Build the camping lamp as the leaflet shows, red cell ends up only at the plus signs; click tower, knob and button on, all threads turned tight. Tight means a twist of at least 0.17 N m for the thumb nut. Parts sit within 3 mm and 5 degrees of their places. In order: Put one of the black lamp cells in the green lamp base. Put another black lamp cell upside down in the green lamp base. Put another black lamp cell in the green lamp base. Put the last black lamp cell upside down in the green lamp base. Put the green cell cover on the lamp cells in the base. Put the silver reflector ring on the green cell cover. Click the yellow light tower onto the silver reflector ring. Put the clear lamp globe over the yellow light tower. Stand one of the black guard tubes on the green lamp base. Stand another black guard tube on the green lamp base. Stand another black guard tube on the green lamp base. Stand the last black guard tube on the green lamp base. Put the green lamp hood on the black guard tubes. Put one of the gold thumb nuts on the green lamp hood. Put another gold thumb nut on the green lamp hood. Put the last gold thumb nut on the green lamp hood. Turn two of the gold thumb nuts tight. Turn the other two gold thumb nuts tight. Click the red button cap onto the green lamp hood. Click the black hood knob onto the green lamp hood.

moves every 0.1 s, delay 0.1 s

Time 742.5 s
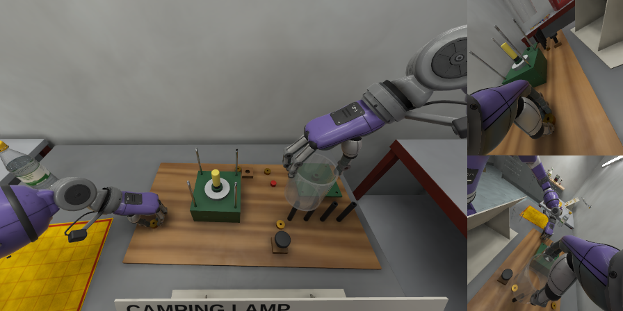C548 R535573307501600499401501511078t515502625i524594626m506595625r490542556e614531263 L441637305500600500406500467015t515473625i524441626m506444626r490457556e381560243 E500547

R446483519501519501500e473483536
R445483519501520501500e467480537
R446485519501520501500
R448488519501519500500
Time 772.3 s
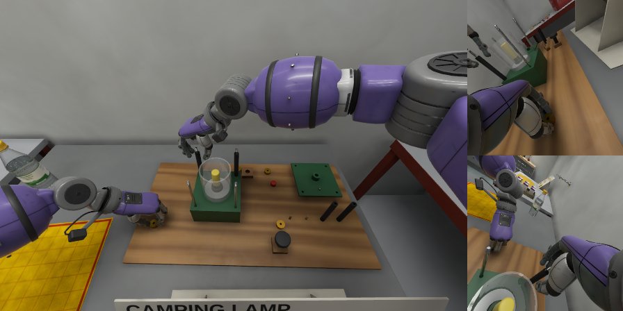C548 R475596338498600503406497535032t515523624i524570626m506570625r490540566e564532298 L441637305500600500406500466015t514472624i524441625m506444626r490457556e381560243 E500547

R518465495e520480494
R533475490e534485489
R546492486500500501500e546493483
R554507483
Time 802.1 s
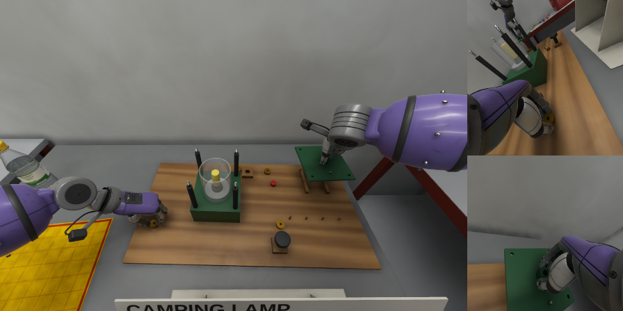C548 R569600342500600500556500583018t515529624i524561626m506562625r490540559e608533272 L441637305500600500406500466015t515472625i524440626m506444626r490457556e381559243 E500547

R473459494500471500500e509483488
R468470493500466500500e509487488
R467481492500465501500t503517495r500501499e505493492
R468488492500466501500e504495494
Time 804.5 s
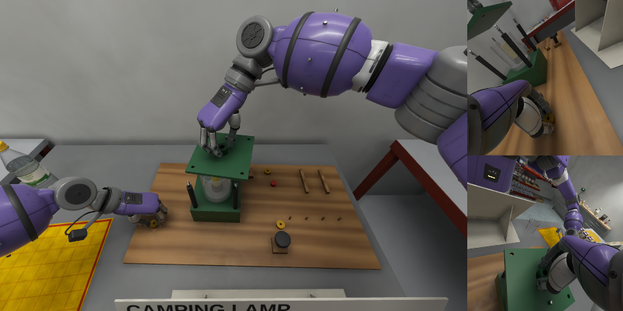C548 R489580324499600499431499428018t515528624i524560626m506561625r489543556e563533299 L441637305500600500406500466015t515472625i524440626m506444626r490457556e381560244 E500547

R490519498501489500500e481510503
R498516500e494508501
R500505500500499500500 Lt504480494i497513495
hold
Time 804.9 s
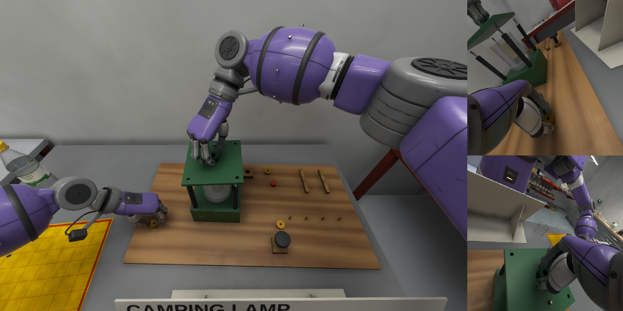C548 R488585324500600500435500424018t515528624i524560626m506561625r489543556e557536299 L441637305500600500406500466015t515472625i524440626m506444626r490457556e381560243 E500547

hold
hold
Rt504517495m500494498
hold
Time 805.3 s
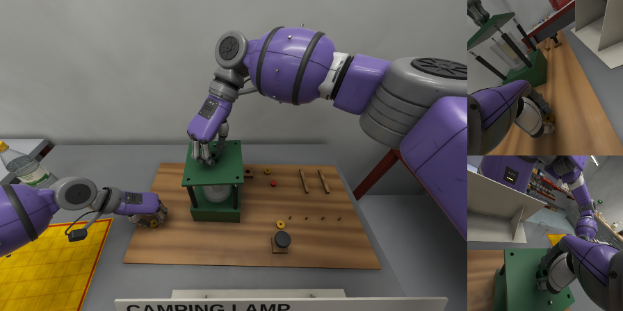C548 R488585324500600500435500424018t516528624i524561626m506561625r489543556e557536299 L441637305500600500406500467015t516472625i523440626m506444626r490457556e381560243 E500547

hold
R500500500500504501500
R500501499499507502500
hold
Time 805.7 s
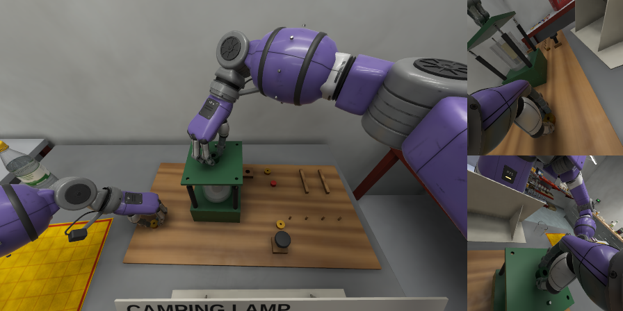C548 R488586323498600499431498428018t517528624i524561626m507561625r489543556e559536299 L441637305500600500406500467015t516472625i523440626m506444626r490457556e381560244 E500547

hold
Lt501480494
hold
R500499500
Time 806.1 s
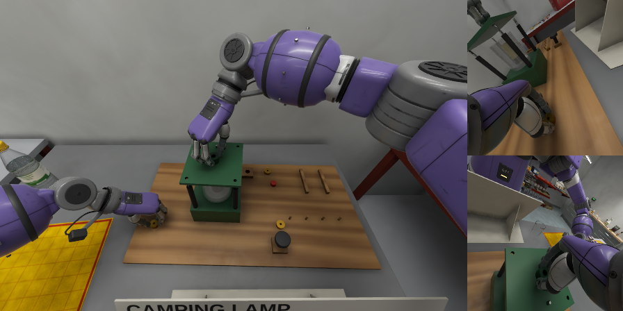C548 R488586323498600499431498428018t517528624i524561626m507561625r489543556e560536299 L441637305500600500406500467015t515472625i523440626m506444626r490457556e381560244 E500547

hold
hold
R500500500500498501500
R500500500501497502500
hold
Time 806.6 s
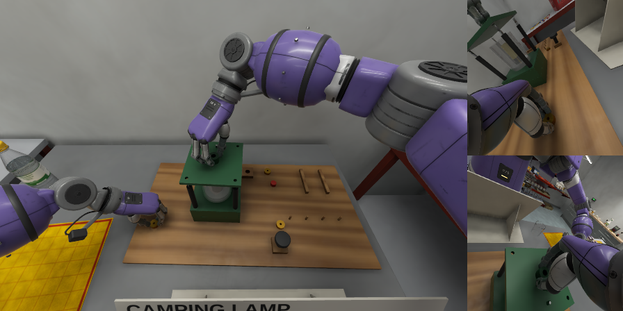C548 R488586323497600499432497427018t517528624i524561626m507561625r489543556e560537299 L441637305500600500406500466015t515472625i523440626m506444626r490457556e381560244 E500547

R500499500500499500500
hold
hold
hold
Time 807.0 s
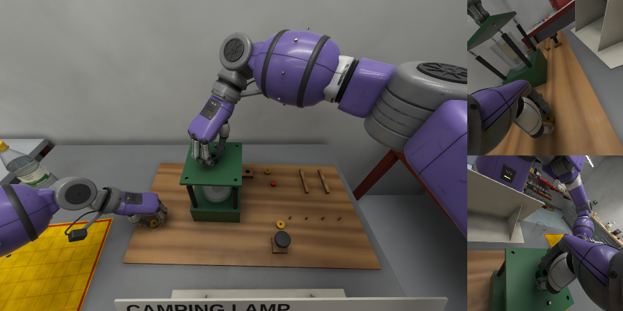C548 R488585323496600499433497426018t517528624i524561626m507561625r489543556e560537299 L441637305500600500406500466015t515472625i523440626m506444626r490457556e381560243 E500547

hold
Rt501517495m499495498
Li499512496
hold
hold
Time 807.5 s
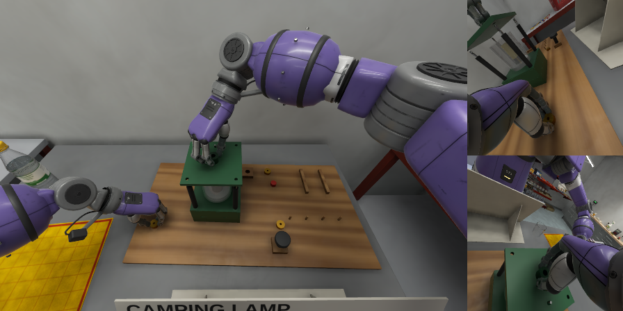C548 R488585323496600499433497426018t515528624i524561626m506561625r489543556e560537299 L441637305500600500406500466015t515472625i524441626m506444626r490457556e381560243 E500547

R500502500
R500503500501500501500
R500504500
R501504500
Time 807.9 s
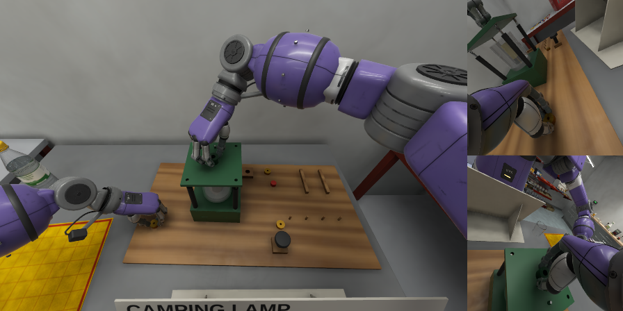C548 R488587323496600500433497426018t515528624i524561626m506561625r489543556e560537299 L441637305500600500406500466015t515472625i524441626m506444626r490457556e381560244 E500547

R500506500
R500507500
R500509500
R500509500
